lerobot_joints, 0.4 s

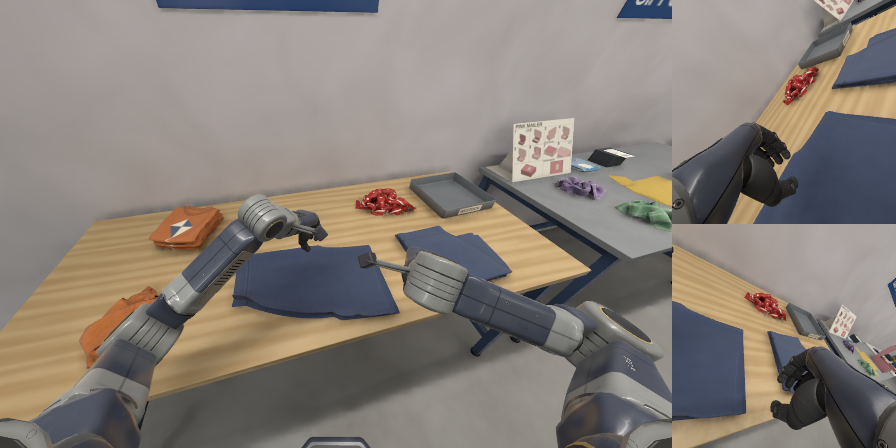R joints 43 67 -81 127 28 -111 82, 441 -171 993, 13 -5 -99, 92 -36 14, 26, tips 15 27 124, 21 67 125, 4 68 125, -12 68 122, -27 70 109. L joints 29 58 -60 97 36 -79 26, 570 73 992, 13 -5 -99, -92 35 -14, 26, tips 15 -26 124, 21 -67 125, 4 -67 125, -12 -68 122, -27 -70 109. Torso joints 571. Base. Head 0 40. Camera 118 1 1442, 76 0 -65, 0 -100 0
{"right_j1.pos": 43.3, "right_j2.pos": 67.4, "right_j3.pos": -80.9, "right_j4.pos": 126.8, "right_j5.pos": 27.9, "right_j6.pos": -111.3, "right_j7.pos": 82.1, "right_grip.pos": 27, "right_thumb_x.pos": 14.7, "right_thumb_y.pos": 26.5, "right_thumb_z.pos": 124.5, "right_index_x.pos": 21.1, "right_index_y.pos": 67.2, "right_index_z.pos": 125.0, "right_middle_x.pos": 4.3, "right_middle_y.pos": 67.7, "right_middle_z.pos": 124.8, "right_ring_x.pos": -12.3, "right_ring_y.pos": 67.8, "right_ring_z.pos": 121.9, "right_little_x.pos": -27.3, "right_little_y.pos": 69.6, "right_little_z.pos": 108.9, "left_j1.pos": 28.7, "left_j2.pos": 58.4, "left_j3.pos": -59.8, "left_j4.pos": 96.9, "left_j5.pos": 36.5, "left_j6.pos": -79.0, "left_j7.pos": 26.1, "left_grip.pos": 27, "left_thumb_x.pos": 15.2, "left_thumb_y.pos": -26.0, "left_thumb_z.pos": 124.2, "left_index_x.pos": 20.9, "left_index_y.pos": -67.2, "left_index_z.pos": 124.9, "left_middle_x.pos": 3.9, "left_middle_y.pos": -67.5, "left_middle_z.pos": 125.2, "left_ring_x.pos": -12.4, "left_ring_y.pos": -67.8, "left_ring_z.pos": 121.9, "left_little_x.pos": -27.5, "left_little_y.pos": -69.6, "left_little_z.pos": 109.5, "t1.pos": 571.4, "forward.pos": 0.0, "left.pos": 0.0, "turn_left.pos": 0.0, "pan.pos": 0.1, "tilt.pos": 40.2}

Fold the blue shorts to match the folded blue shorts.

{"right_j1.pos": 43.3, "right_j2.pos": 67.5, "right_j3.pos": -80.8, "right_j4.pos": 127.0, "right_j5.pos": 27.9, "right_j6.pos": -111.5, "right_j7.pos": 82.2, "right_grip.pos": 27, "right_thumb_x.pos": 15.1, "right_thumb_y.pos": 26.0, "right_thumb_z.pos": 125.0, "right_index_x.pos": 20.3, "right_index_y.pos": 67.6, "right_index_z.pos": 125.3, "right_middle_x.pos": 4.3, "right_middle_y.pos": 67.6, "right_middle_z.pos": 124.8, "right_ring_x.pos": -12.3, "right_ring_y.pos": 68.0, "right_ring_z.pos": 121.9, "right_little_x.pos": -27.6, "right_little_y.pos": 70.3, "right_little_z.pos": 109.4, "left_j1.pos": 28.8, "left_j2.pos": 58.4, "left_j3.pos": -59.8, "left_j4.pos": 97.3, "left_j5.pos": 36.4, "left_j6.pos": -79.1, "left_j7.pos": 26.3, "left_grip.pos": 27, "left_thumb_x.pos": 15.2, "left_thumb_y.pos": -26.0, "left_thumb_z.pos": 124.2, "left_index_x.pos": 20.9, "left_index_y.pos": -67.1, "left_index_z.pos": 124.9, "left_middle_x.pos": 3.7, "left_middle_y.pos": -68.1, "left_middle_z.pos": 125.3, "left_ring_x.pos": -12.3, "left_ring_y.pos": -67.5, "left_ring_z.pos": 122.0, "left_little_x.pos": -28.1, "left_little_y.pos": -69.3, "left_little_z.pos": 109.6, "t1.pos": 571.4, "forward.pos": 23.9, "left.pos": 28.8, "turn_left.pos": -8.8, "pan.pos": 0.0, "tilt.pos": 40.3}
